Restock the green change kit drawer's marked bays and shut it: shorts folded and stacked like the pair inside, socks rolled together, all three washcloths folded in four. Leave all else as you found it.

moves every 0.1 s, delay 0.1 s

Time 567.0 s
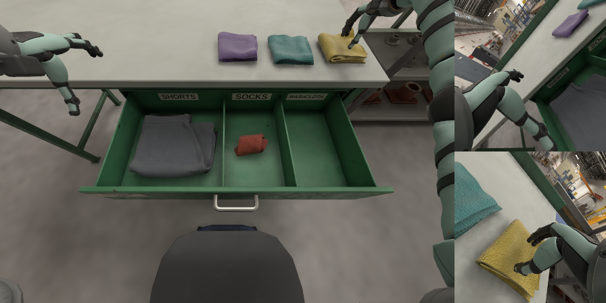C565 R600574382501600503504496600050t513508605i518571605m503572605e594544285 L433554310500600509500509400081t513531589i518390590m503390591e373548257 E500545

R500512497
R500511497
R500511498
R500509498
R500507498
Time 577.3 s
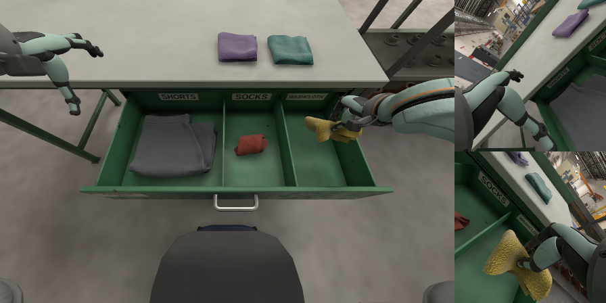C565 R577593313500600504503496600010t512517605i518540605m503540606e631539238 L433554311500600509500509400081t513531589i518390590m503390591e373548257 E500545

R500525496
R501526497
R501526498
R500523498
R500519498
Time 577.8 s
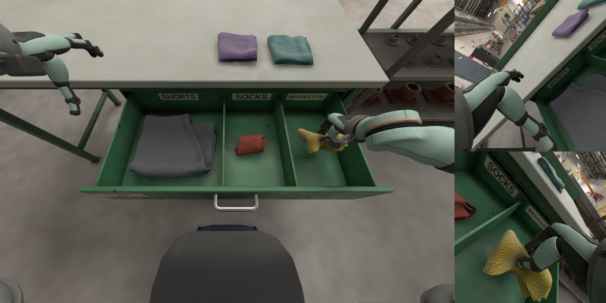C565 R577608312500600503503497600010t513517605i518540605m503540606e631549238 L433554311500600509500509400081t513531589i518390590m503390591e373548257 E500545

R500512499
R500506499
R499502499
hold
hold
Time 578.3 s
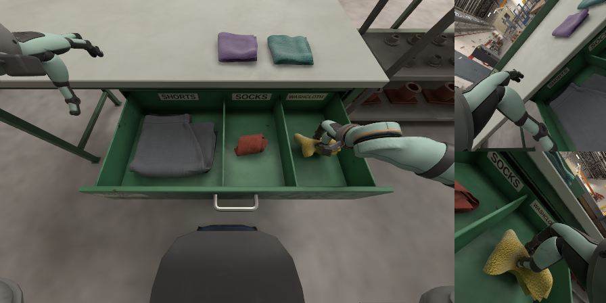C565 R577615312500600503503497600010t513517605i518540605m503540606e630554238 L433554311500600509500509400081t513531589i518390590m503390591e373548257 E500545

hold
hold
hold
R501497500
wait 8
R500500500
R500501500501500500500
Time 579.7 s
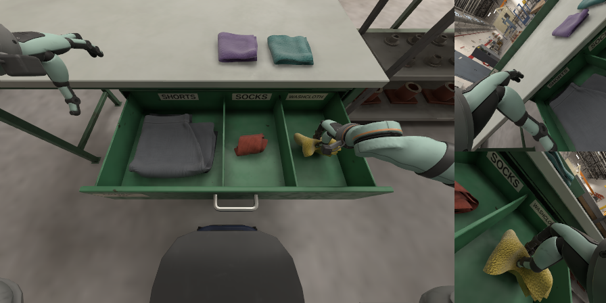C565 R577614312500600503503497600010t513517605i518540605m503540606e630554238 L433554311500600509500509400081t513531589i518390590m503390591e373548257 E500545

R500503501502500500500
R500504501503500500500
R500506500504500500500
R500507500504500500500
R500507499
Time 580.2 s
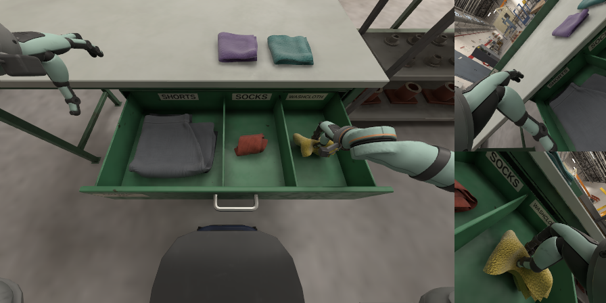C565 R577617313500600508503492600010t513517605i518540605m503540606e630557237 L433554311500600509500509400081t513531589i518390590m503390591e373548257 E500545

R499507497501500500500
R499506495
R500505492
R501505491
R501505492
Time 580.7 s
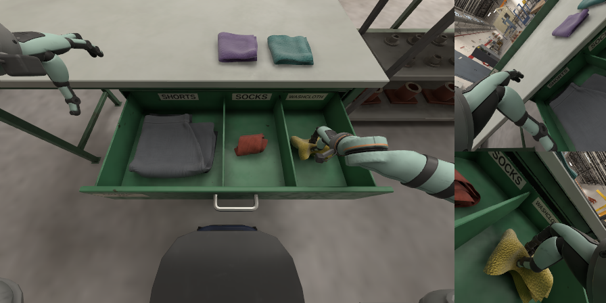C565 R577622311500600510503490599010t513517605i518540605m503540606e630560235 L433554311500600509500509400081t513531589i518390590m503390591e373548257 E500545

R500506492
R500505492499500500500
R500505492498500500500
R500505492498500500500
R500506494498500500500
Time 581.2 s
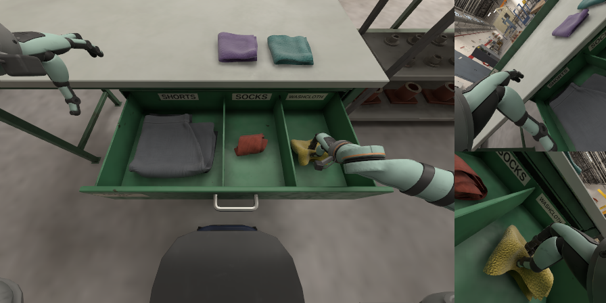C565 R577626307500600508503492600010t513517605i518540605m503540606e630561233 L433554311500600509500509400081t513531589i518390590m503390591e373548257 E500545

R500506496498500500500
R500506497497500500500
R500506498
R500504499499500500500
R500502499499500500500
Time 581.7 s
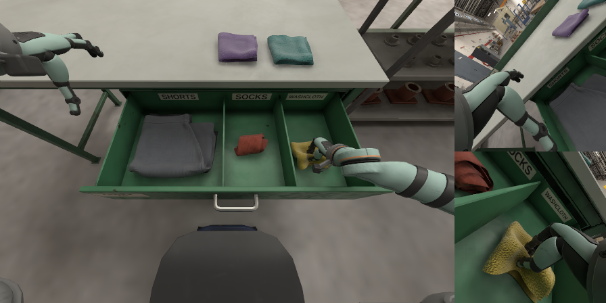C565 R577630305500600504503496600010t513517605i518540605m503539606e630563233 L433554311500600509500509400081t513531589i518390590m503390591e373548257 E500545

hold
R500499500
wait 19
Rt504544482i496479487m501489493
Rt502527493i499497498m500505499
Rt500501500i500524503m500522501
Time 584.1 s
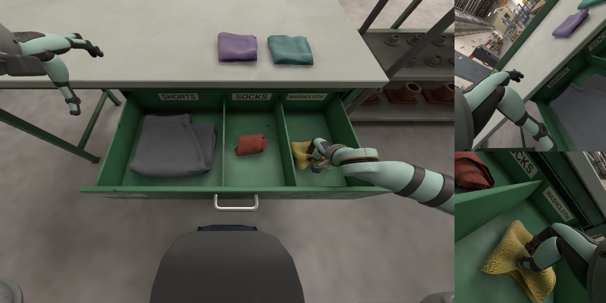C565 R577631305500600503503497600010t513516605i518539604m504539606e630564233 L433554311500600509500509400081t513531589i518390590m503390591e373548257 E500545

Rt500488500i501533501m500529500
Rt500485499i499527498m500525498
Rt500485498i499520495m500522496
Rt500490498m500515496
Ri500501500m500510498
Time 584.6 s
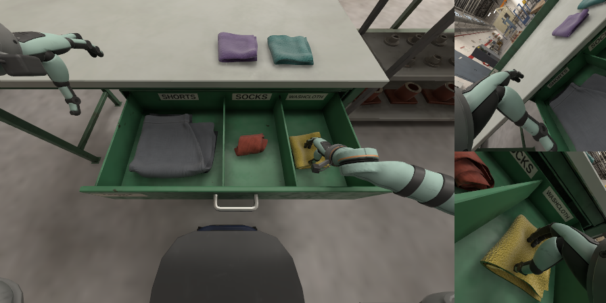C565 R577631305500600503503497600053t513506604i518573605m503571605e630564233 L433554311500600509500509400081t513531589i518390590m503390591e373548257 E500545

Rt500500501i500496502
Rt500508501i500490502m500497502
Rt501522500i500484500m500490502
Rt502534495i500477497m500485501
Rt502533492i500478495m500484499
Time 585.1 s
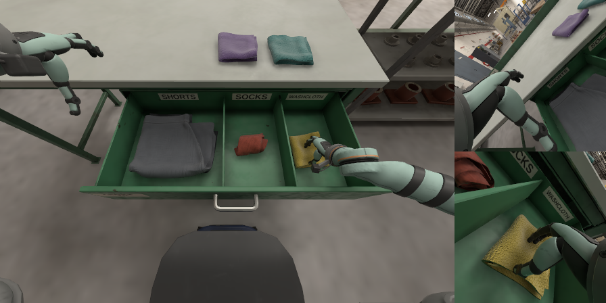C565 R577631305500600503503497600051t513509605i517568605m503577604e630564233 L433554311500600509500509400081t513531589i518390590m503390591e373548257 E500545

Rt501519494i500485497m500486499
Rt500504499i500492499
Rt500498501i500495500m500496501
Rt499498502m500498501
Rt499498501i500497500
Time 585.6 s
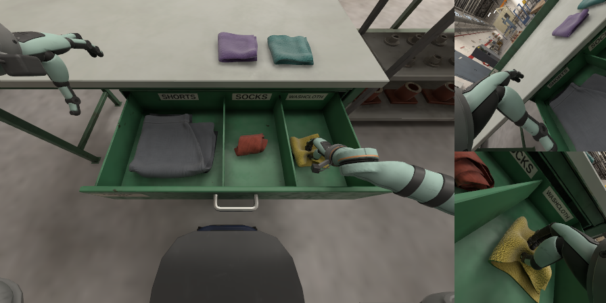C565 R577631305500600503503497600015t514529602i518554604m503559604e630564233 L433554311500600509500509400081t513531589i518390590m503390591e373548257 E500545

Rt500499501
Rt500499500m500499500
Rt500499500
R500497499t500499500i500499500
R500494499
R500489499t500499500
